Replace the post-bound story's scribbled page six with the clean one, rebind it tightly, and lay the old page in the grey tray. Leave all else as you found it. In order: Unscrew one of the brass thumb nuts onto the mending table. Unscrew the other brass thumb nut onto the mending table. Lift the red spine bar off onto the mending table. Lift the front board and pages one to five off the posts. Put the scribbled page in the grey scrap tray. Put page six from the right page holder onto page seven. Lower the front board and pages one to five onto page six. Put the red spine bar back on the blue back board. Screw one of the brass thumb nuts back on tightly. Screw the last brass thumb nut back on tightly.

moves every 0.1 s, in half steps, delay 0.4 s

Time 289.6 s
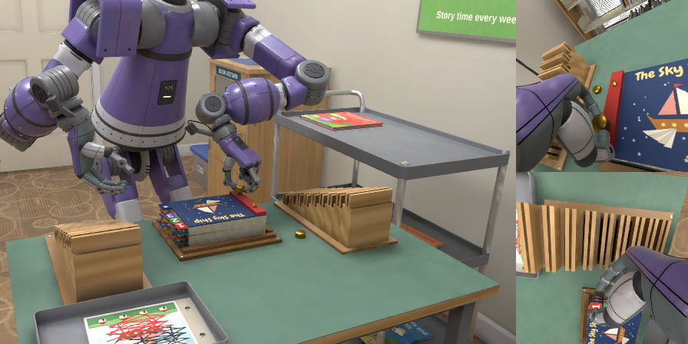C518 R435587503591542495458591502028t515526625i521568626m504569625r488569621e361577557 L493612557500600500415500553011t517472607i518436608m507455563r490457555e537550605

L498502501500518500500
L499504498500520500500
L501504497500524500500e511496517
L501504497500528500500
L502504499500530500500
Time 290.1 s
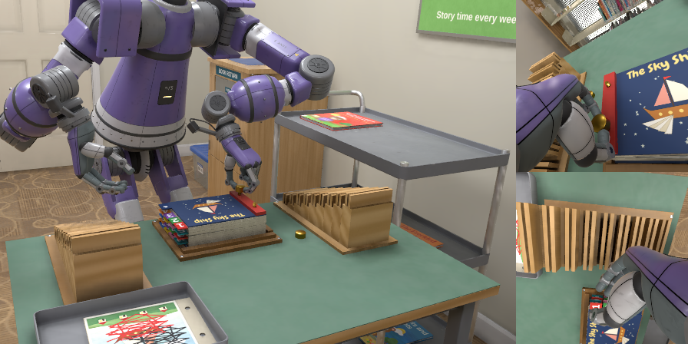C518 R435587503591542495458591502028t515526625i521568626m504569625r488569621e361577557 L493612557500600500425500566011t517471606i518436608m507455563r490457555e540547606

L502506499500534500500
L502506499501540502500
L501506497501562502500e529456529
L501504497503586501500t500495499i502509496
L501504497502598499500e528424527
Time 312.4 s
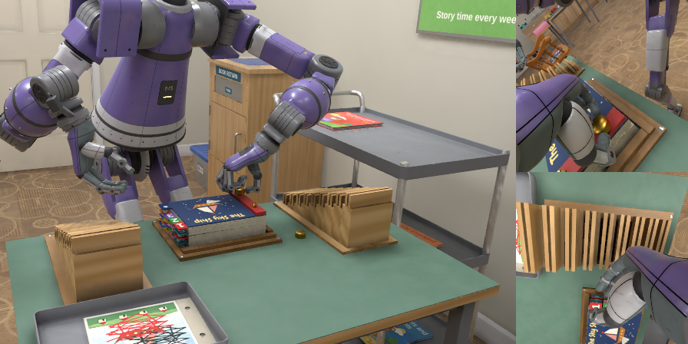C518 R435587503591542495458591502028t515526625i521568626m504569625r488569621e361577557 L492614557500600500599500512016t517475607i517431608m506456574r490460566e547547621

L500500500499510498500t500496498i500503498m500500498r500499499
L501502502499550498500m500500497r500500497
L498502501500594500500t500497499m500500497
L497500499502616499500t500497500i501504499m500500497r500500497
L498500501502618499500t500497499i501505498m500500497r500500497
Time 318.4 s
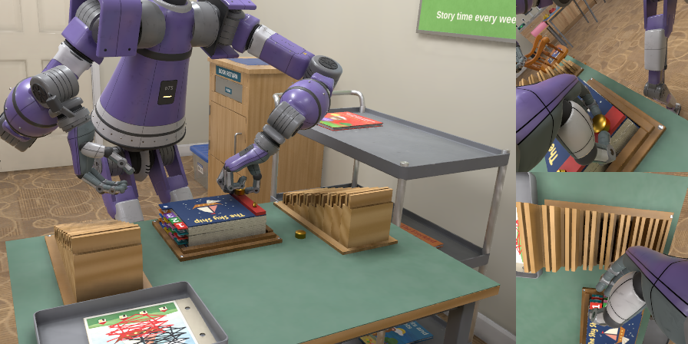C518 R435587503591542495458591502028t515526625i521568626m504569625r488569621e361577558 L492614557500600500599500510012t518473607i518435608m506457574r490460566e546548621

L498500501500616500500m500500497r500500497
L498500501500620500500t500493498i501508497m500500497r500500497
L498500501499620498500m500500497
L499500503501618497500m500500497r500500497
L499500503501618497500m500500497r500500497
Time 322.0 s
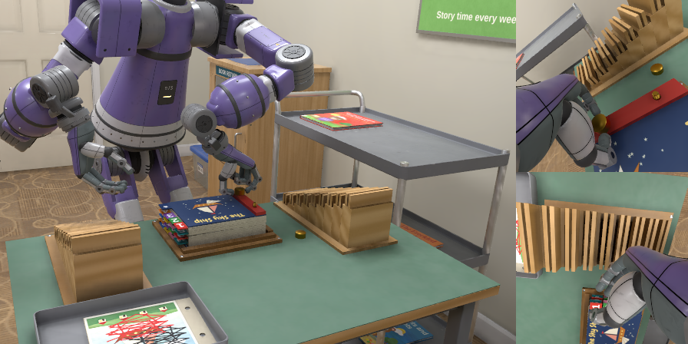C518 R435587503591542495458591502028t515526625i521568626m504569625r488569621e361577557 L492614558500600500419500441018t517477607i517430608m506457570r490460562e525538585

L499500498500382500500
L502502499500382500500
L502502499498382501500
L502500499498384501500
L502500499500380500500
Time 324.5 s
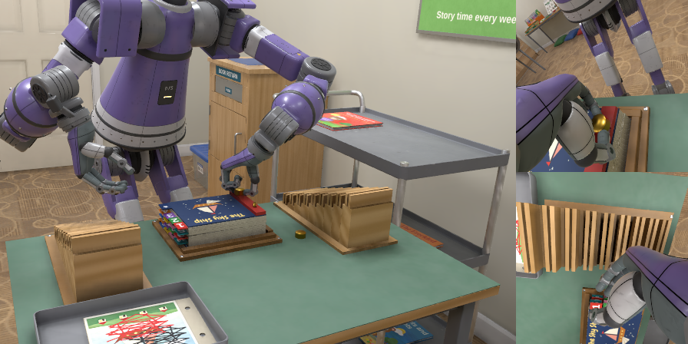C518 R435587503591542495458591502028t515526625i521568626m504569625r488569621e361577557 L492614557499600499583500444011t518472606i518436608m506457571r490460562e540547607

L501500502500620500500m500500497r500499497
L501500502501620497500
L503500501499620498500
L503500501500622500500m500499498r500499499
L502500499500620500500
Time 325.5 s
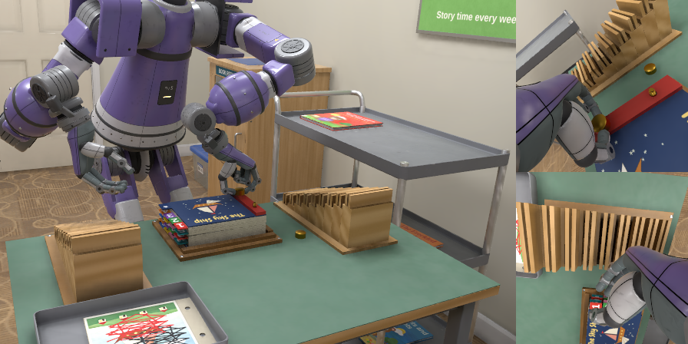C518 R435587503591542495458591502028t515526625i521568626m504569625r488569621e361577557 L492614558500600499405500468011t517472607i517436608m506455563r490457556e524534583

L501500497500568500500
L499500498500526500500
hold
hold
Lt500495498i501507497
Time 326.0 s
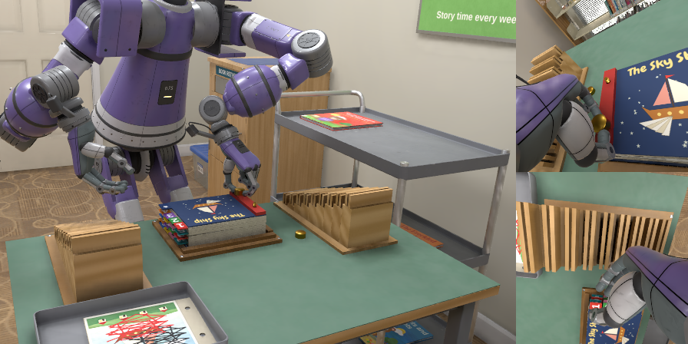C518 R435587503591542495458591502028t515526625i521568626m504569625r488569621e361577558 L493614558500600500424500565011t518472607i517436608m506455563r490457556e535530592

L500500500500496500500t500498499i500503499
L500500500500494500500t500501500i500499500
L500500500500488500500t500502500e497518503
L500500500498448501500t500503500i500498500
L500502500498406501500t500503500i500498500
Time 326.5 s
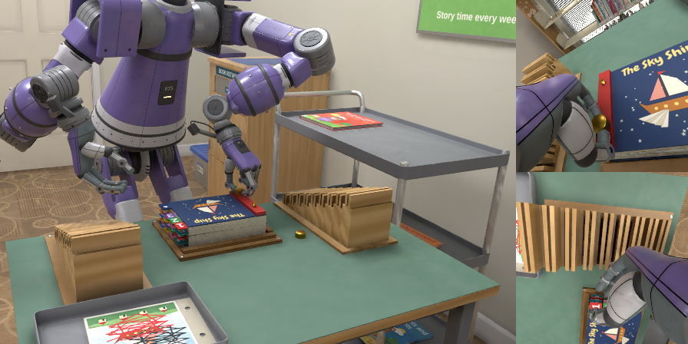C518 R435587503591542495458591502028t515526625i521568626m504569625r488569621e361577557 L493614558500600500427500569011t517472607i517436609m506455563r490457556e537529594

L498502501500384500500t499505500i499495499m500500502r500501502
L496500501502380499500m500501506r500501505e451526464
L497500503502380499500t500501499r500502506e454482450
L497498499499380498500m500500506r500502506e464470458
L497500499500380500500t500498500m500500506r500501505e480482476
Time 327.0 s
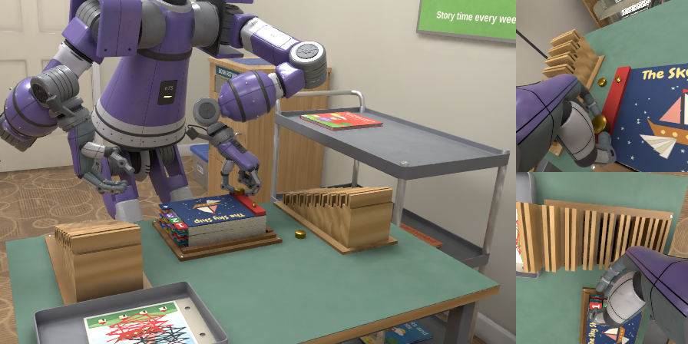C518 R435587503591542495458591502028t515526625i521568626m504569625r488569621e361577557 L493614557499600499404500527016t517475607i517433609m506455563r490457556e534537592

L499498496500380500500t500499500r500500504
L499500498500380500500
L500500500500382500500m500500501e519522527
L499500498498382501500
L501500497498380501500
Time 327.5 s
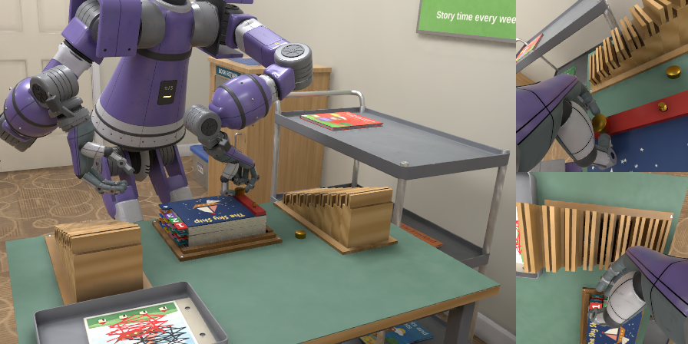C518 R435587503591542495458591502028t515526625i521568626m504569625r488569621e361577557 L492614558500600499433500425019t517477606i517430608m506456572r490460564e524537584

L502502499501382502500
L501502497500382500500
L501500497500382500500e553526584
L502500499498382501500
L503502501498382501500
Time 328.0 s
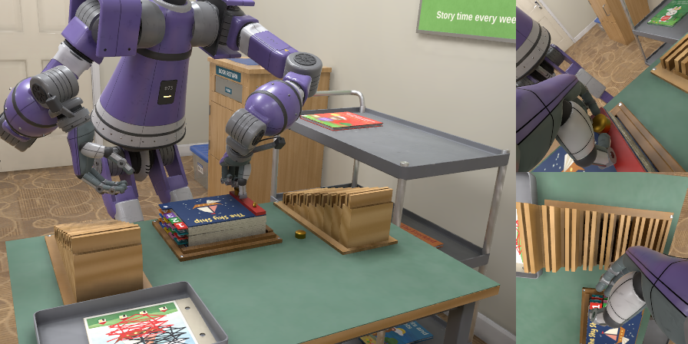C518 R435587503591542495458591502028t515526625i521568626m504569625r488569621e361577558 L492614557500600500527499404018t517476606i517429608m506456574r490460566e530543591

L502500499498390501500
L500498500498432501500
L498498501498474501500
hold
hold
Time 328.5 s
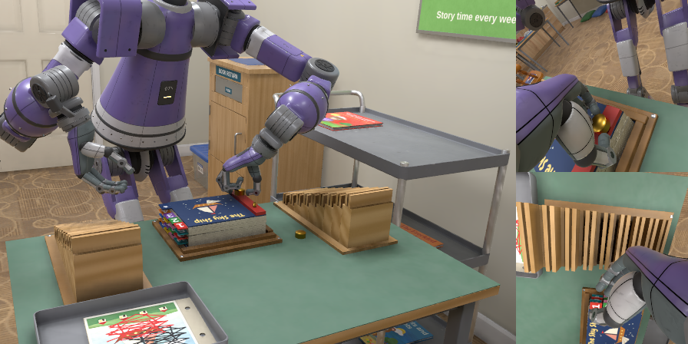C518 R435587503591542495458591502028t515526625i521568626m504569625r488569621e361577557 L492614557500600501600500491018t517476606i517429608m506456574r490460566e543549614

Lt500497500i500503500
Lt501495500i501505500
L500500500500502500500i501505500
L500500500500504500500t500498500i500505500
Lt499503500i500505500
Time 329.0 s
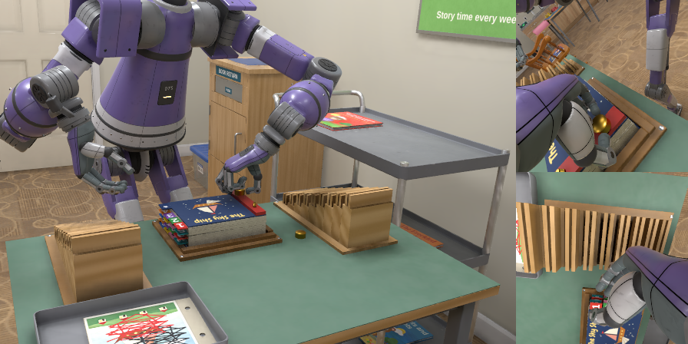C518 R435587503591542495458591502028t515526625i521568626m504569625r488569621e361577557 L492614557500600500599500512018t517476606i517430608m506456574r490460566e546549622

L500500500500502500500t500498498i501504498
L500500500500510500500t501487494i502513493m500500498r500500498
L500502500499548498500t502477490i504520487m500500497r500500497
L498500501499586498500t502480491m500500497
L498500501500604500500t502478490i505522487m500500497r500500497
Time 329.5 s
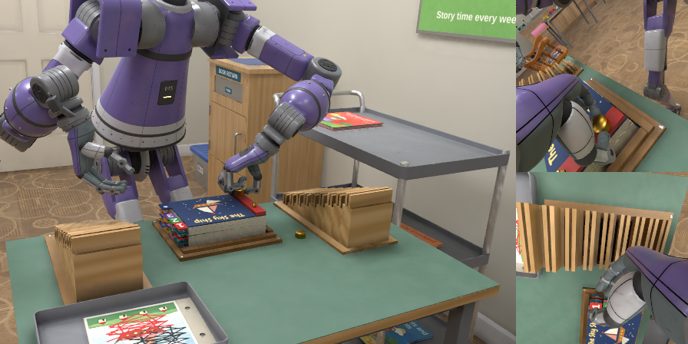C518 R435587503591542495458591502028t515526625i521568626m504569625r488569621e361577557 L492614557500600500599500510013t517475607i517436608m506457574r490460566e546549621

L499500503502610499500t502476488i504524485m500500497r500500497
L499500503500612500500t503475487i505525484m500500497
L499502503500612500500t502475486i506525483m500500497r500500497
L501502502499608498500m500500497
L501502502499610498500
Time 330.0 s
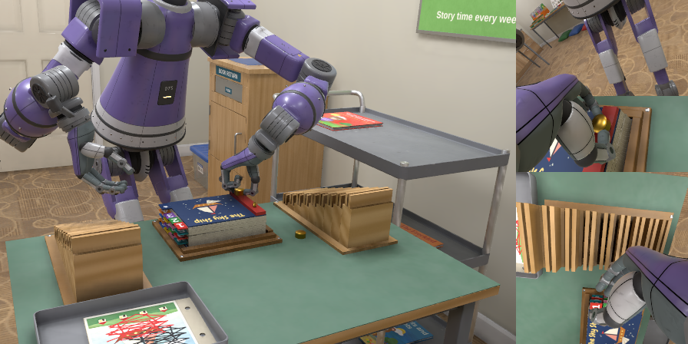C518 R435587503591542495458591502028t515526625i521568626m504569625r488569621e361577557 L492614557500600500586500450010t518472606i518436608m506456570r490460562e541548609

L501502502499610498500m500500497r500499498
L503502501500604500500
L503502501500586500500
L503502501500564500500i506525482m500499499r500499499e489478483
L502502499500554500500
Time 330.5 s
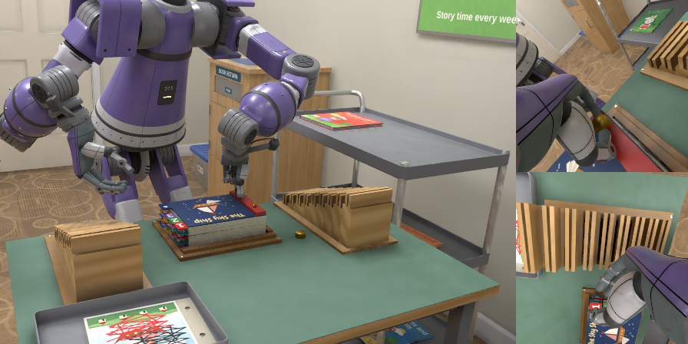C518 R435587503591542495458591502028t515526625i521568626m504569625r488569621e361577557 L492614558500600500502500400010t519471607i517436609m506456566r490460559e528544590

L502502499500552500500
L502502499500552500500r500499499
L502502499500552500500
L502502499500552500500
L502502499500552500500
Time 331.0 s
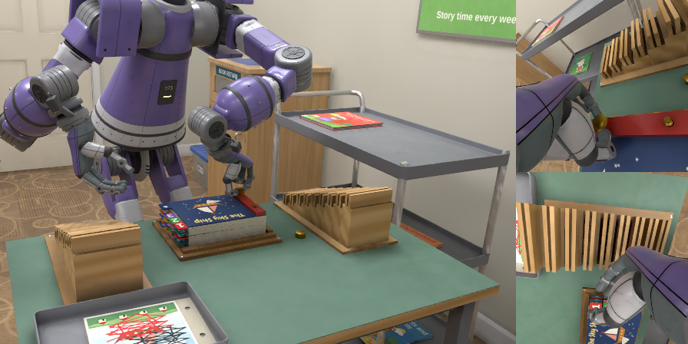C518 R435587503591542495458591502028t515526625i521568626m504569625r488569621e361577558 L492614558500600500438500422010t519471607i517436609m506455563r490458557e524539584

L502502499501552502500
L502500499501552502500
L501502497500552500500
L501502497500552500500
L501502497500552500500
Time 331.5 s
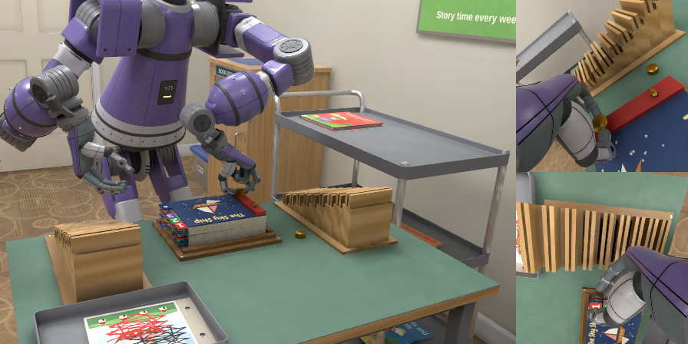C518 R435587503591542495458591502028t515526625i521568626m504569625r488569621e361577558 L492614558501600500410501456010t519471607i517436609m506455563r490457556e524534583

L501502497501552502500e517486510
L501502497501550502500e526504522
L501502497500550500500t500476486i506526481e533514530
L501502497500552500500e536518535
L501502497500552500500e538516541
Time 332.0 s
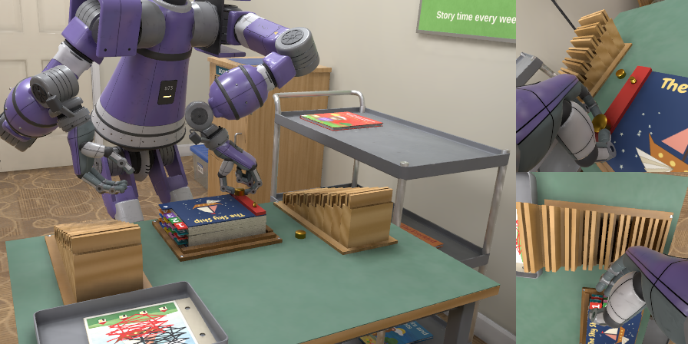C518 R435587503591542495458591502028t515526625i521568626m504569625r488569621e361577558 L493614558501600500400501509010t519471607i517436609m506455563r490457556e525528583

L501502497501552502500e535506538
L501502497501548502500
L499502498500530500500
L499502498500512500500
hold
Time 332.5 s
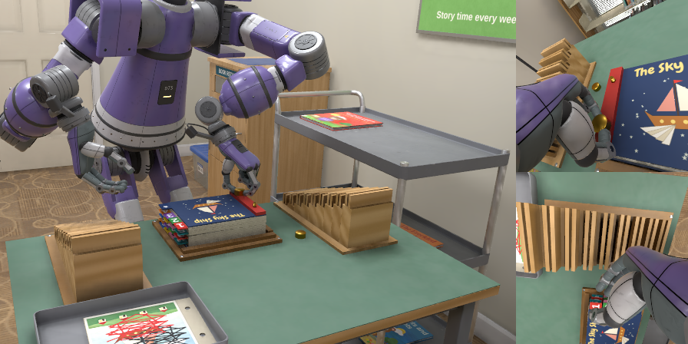C518 R435587503591542495458591502028t515526625i521568626m504569625r488569621e361577558 L493614558501600500416501554010t519471607i517436609m506455563r490457556e534531590

hold
L499502496500508500500
L499502496500518500500
L499502496501522502500
L499502496501520502500t497476486
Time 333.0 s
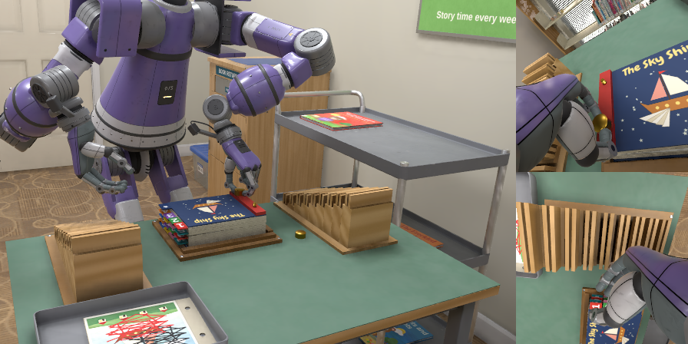C518 R435587503591542495458591502028t515526625i521568626m504569625r488569621e361577557 L493614558501600500427500569010t520471607i517436609m506455563r490457556e537529594

hold
L499502496498506501500
hold
hold
L499502496501508502500
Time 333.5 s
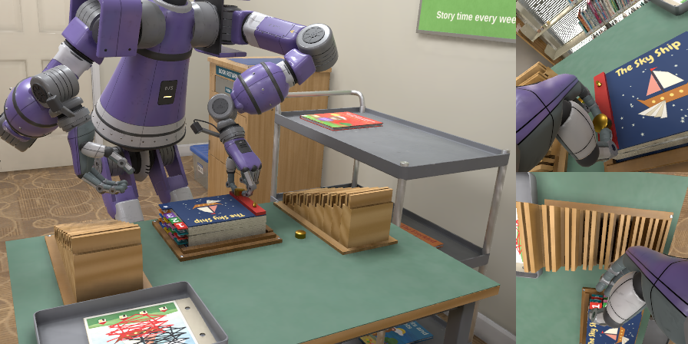C518 R435587503591542495458591502028t515526625i521568626m504569625r488569621e361577557 L493614558500600500437500578010t521471607i517436609m506455563r490457556e539526595

L499502496500516500500
L499502496500522500500
L499502496500520500500
L499502496501512502500
L499502498501506502500
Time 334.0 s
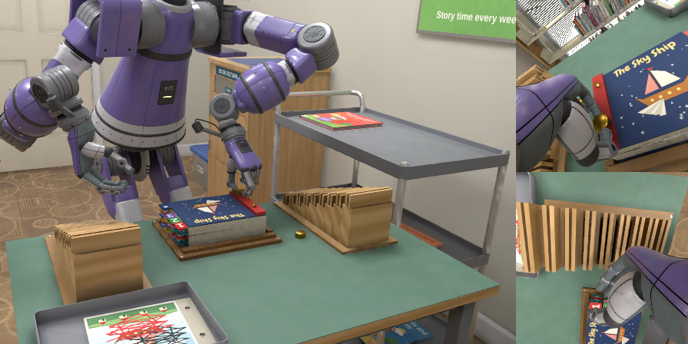C518 R435587503591542495458591502028t515526625i521568626m504569625r488569621e361577557 L493614558500600500442500582010t521471607i517436609m506455563r490457556e540525596

Lt495476485i506526480
hold
L499502498500502500500
L499502498500506500500e502504506
L499502498500510500500e507506512
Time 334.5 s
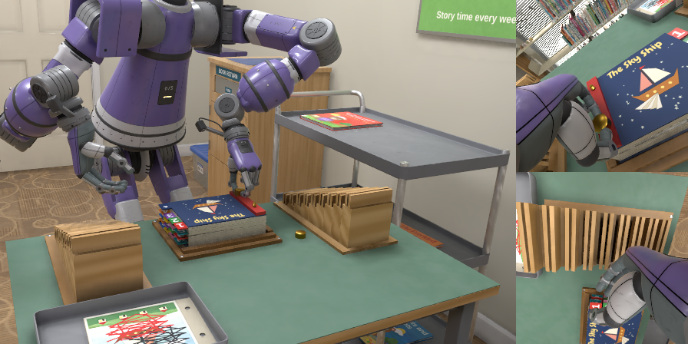C518 R435587503591542495458591502028t515526625i521568626m504569625r488569621e361577557 L493614558500600500452500588010t521471607i517436609m506455563r490457556e541523597

L499502498500512500500e510506515
L499502498500514500500e510506515
L499502498501514502500e511506517
L499502498501514502500
Le506504510
Lt493476485
